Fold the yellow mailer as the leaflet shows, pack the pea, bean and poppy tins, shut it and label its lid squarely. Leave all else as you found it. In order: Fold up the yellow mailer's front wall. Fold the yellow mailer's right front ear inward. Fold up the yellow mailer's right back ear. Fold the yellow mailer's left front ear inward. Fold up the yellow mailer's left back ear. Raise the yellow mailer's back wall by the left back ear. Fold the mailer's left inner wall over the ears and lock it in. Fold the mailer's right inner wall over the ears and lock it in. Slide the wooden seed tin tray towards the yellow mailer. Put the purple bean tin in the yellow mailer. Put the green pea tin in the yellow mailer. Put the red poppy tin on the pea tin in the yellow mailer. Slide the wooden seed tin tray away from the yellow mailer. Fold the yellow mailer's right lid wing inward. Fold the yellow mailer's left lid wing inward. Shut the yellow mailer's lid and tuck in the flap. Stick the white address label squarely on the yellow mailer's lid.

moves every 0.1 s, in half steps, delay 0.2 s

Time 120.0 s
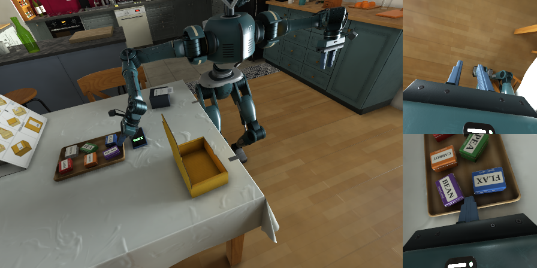C542 R390656420440577478465500594000e405584499 L644612484505599487407500464034e666577559

hold
R500502500
hold
R499496499501500499507
R494472495503500497500
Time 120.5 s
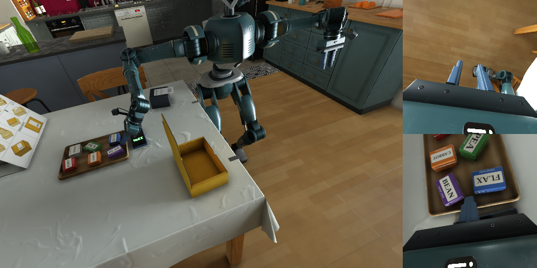C542 R392656421441578478465500594000e405584500 L644612484505599487407500464034e666577559

R490446491503498494516
R489446485505494488500
R491458481509490484516e500508503
R495466479509488481500
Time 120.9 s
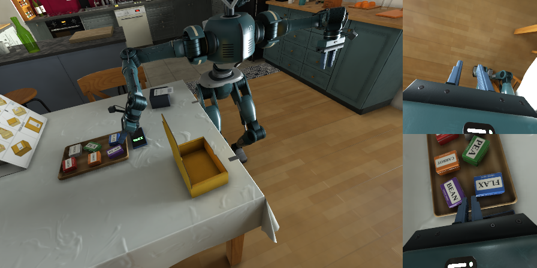C542 R391649419444580479464500593016e404584502 L644612484505599487407500464034e666577559

R495470479510488480517
R493470478510488480500
R493470478510488480518
R495470479509488481500
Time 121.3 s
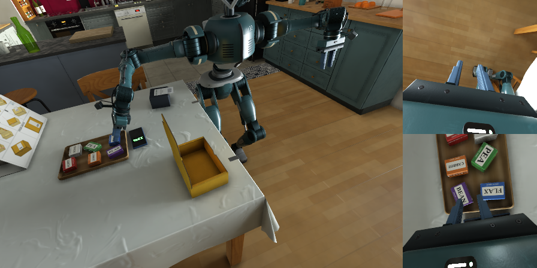C542 R389641414459589481456498590042e405585499 L644612484505599487407500464034e666578559

R495470479509488481518
R495478482510488480500
R496492483509490481506
R497518486506492487500
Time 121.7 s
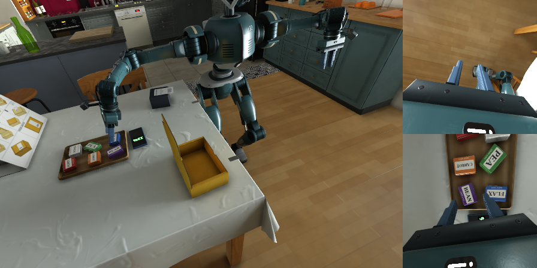C542 R388634410475596485447499585068e406584493 L644612484505599487407500464034e666578559

R497536492
R497528497
hold
hold
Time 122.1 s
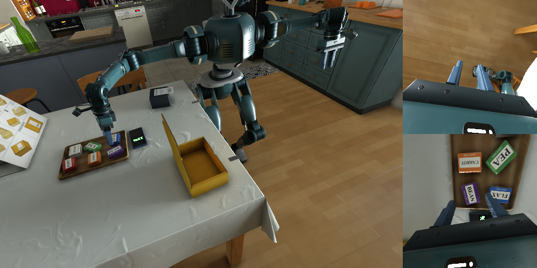C542 R387639407483598488443500582070e407583489 L644612484505599487407500464034e666578559

R500500500
R500504500500500500494
R500528500500498500500
R499552499500496500497
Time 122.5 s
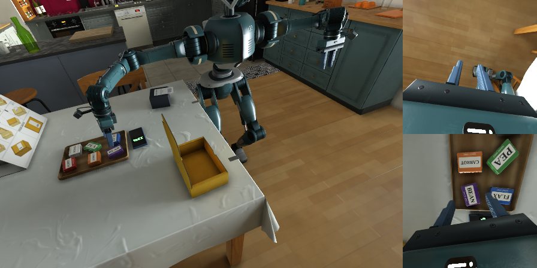C542 R387640407483598488443500582064e407583489 L644612484505599487407500464034e666578559

R499560499
R499556499500498500500
R500546500
R500536500
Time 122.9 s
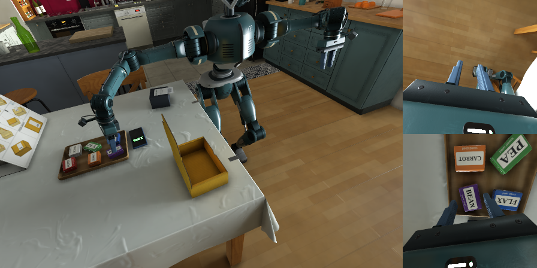C542 R387652407483598488442500581061e407583487 L644612484505599487407500464034e666578559

R500520500
hold
hold
R500500500500500500460
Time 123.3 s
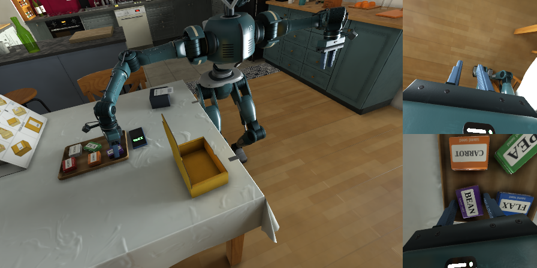C542 R387657407483598488442500581061e408582486 L644612484505599487407500464034e666578559

R500500500500500500460
R500500500500500500460
R500500500500500500460
R500500500500500500490
R500500500500500500490
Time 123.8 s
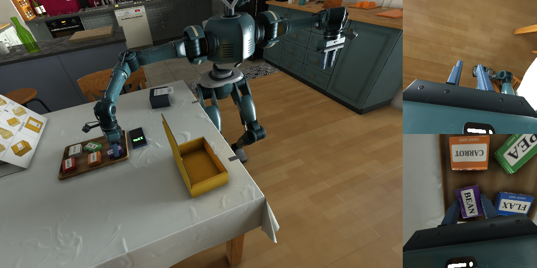C542 R387657407483598488442500581047e408582486 L644612484505599487407500464034e666578559

R500500500500500500490
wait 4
R500456500
R503416503
R520416508e495508520
R540442512500504500500
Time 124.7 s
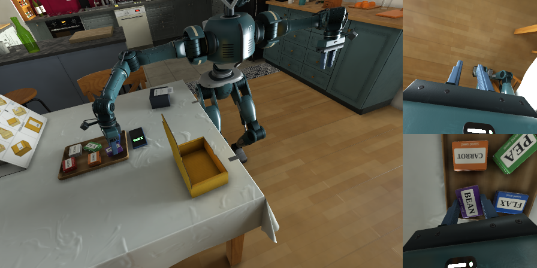C542 R388647407483598487441500581047e407582488 L644612484505599487407500464034e666578559

R567466518500506500500
R585484526503508500500
R595494530501508499500
R598498530501508499500
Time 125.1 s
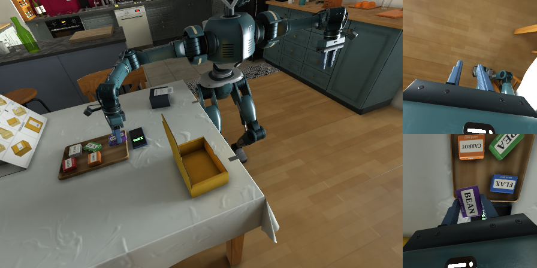C542 R401638411482598488445500583047e406584493 L644612484505599487407500464034e666577559

R599498528501508499500e500506503
R599498528501508499500
R599498528501508499500
R598498530501508499500
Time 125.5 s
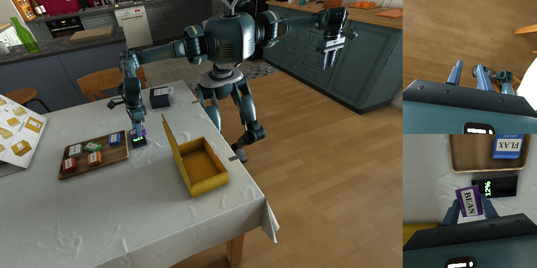C542 R423638418482598489450500587047e406585494 L644612484505599487407500464034e666578559

R599498528500508500500
R600498529500508500500
R599498528500508497500
R596498528501508499500
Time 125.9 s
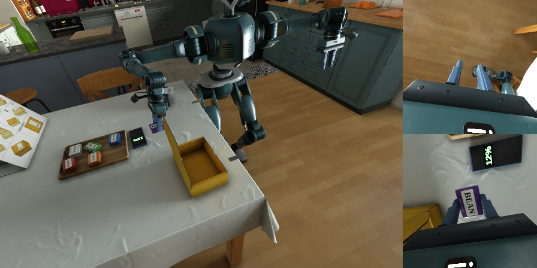C542 R445637424480598490456500590047e407583488 L644612484505599487407500464034e666578559

R591498519501508499500
R586498503501508499500
R569498471
R555498439e545480427
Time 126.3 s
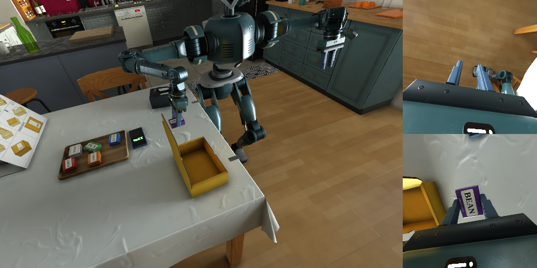C542 R465637428480598492461500592047e413580474 L644612484505599487407500464034e666578559

R544498419e551476430
R540498409e556478432
R541498405
R540498403
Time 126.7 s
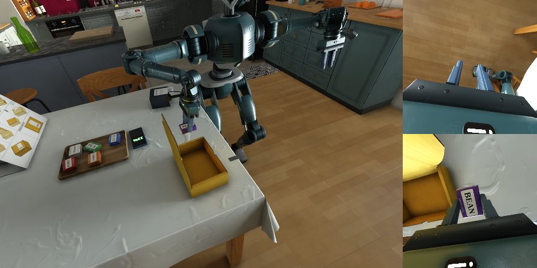C542 R476637412480598493462499592047e424575458 L644612484505599487407500464034e666578559

R538500405
R538500405
R538498405
R537498403
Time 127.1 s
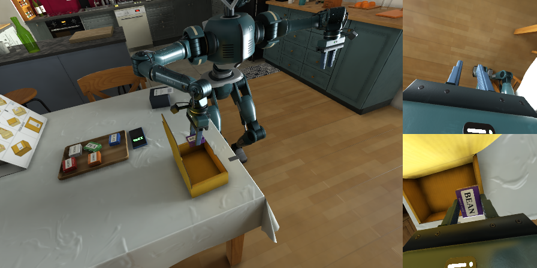C542 R485637391481598493462499592047e439574445 L644612484505599487407500464034e666578559

R537500403e593498458
R534500412
R520500445
R506500481
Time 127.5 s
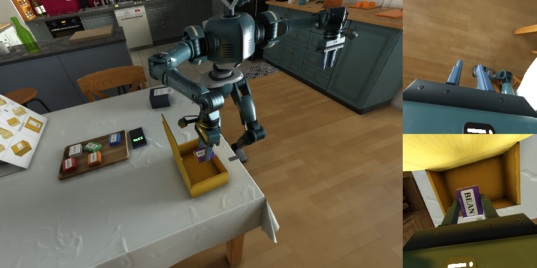C542 R493636371481598493462499592047e460574436 L644612484505599487407500464034e666577559

hold
hold
hold
hold
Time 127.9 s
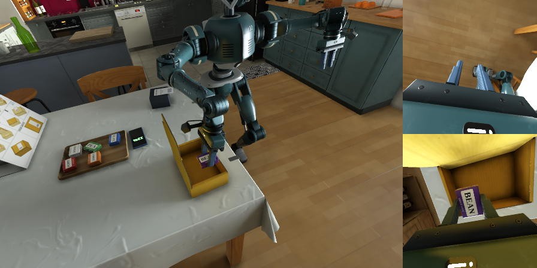C542 R494636368481598492462500592047e462575435 L644612484505599487407500464034e666577559

R497500500
hold
R499502501
hold
hold
